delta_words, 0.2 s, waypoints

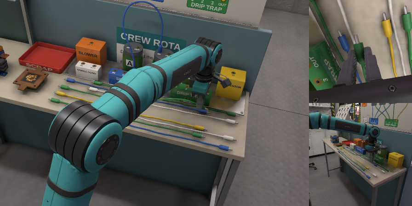R 225 792 889, 7 100 -3, -36 0 -93, 14. Camera 860, 5 67 74, 100 -7 0

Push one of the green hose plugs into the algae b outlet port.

R up 32 away 22 tipaway 7 cw 9 tipleft 14 close 14
